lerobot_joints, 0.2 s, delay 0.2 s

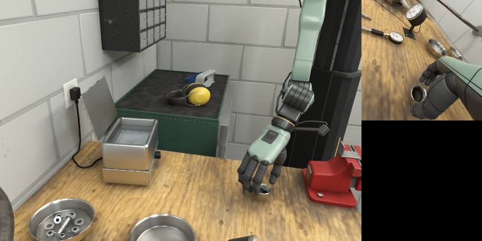R joints -35 10 101 -18 -79 29, 561 283 930, 0 -1 -100, 100 8 0, 62, tips 20 17 149, 27 97 150, 6 98 149, -16 97 146. Torso joints 752. Camera 1164 742 1440, -51 -76 -41, -84 54 3
{"j1.pos": -35.2, "j2.pos": 10.2, "j3.pos": 100.7, "j4.pos": -18.3, "j5.pos": -78.7, "j6.pos": 28.6, "grip.pos": 53, "thumb_x.pos": 19.8, "thumb_y.pos": 16.8, "thumb_z.pos": 148.5, "index_x.pos": 27.1, "index_y.pos": 96.5, "index_z.pos": 149.6, "middle_x.pos": 5.6, "middle_y.pos": 98.5, "middle_z.pos": 149.5, "ring_x.pos": -15.9, "ring_y.pos": 97.3, "ring_z.pos": 145.5, "t1.pos": 751.9}

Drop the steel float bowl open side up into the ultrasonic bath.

{"j1.pos": -35.2, "j2.pos": 9.6, "j3.pos": 98.4, "j4.pos": -18.5, "j5.pos": -75.7, "j6.pos": 29.7, "grip.pos": 43, "thumb_x.pos": 19.9, "thumb_y.pos": 22.2, "thumb_z.pos": 148.6, "index_x.pos": 27.0, "index_y.pos": 89.1, "index_z.pos": 149.6, "middle_x.pos": 5.6, "middle_y.pos": 91.2, "middle_z.pos": 149.5, "ring_x.pos": -15.9, "ring_y.pos": 90.6, "ring_z.pos": 145.5, "t1.pos": 751.9}
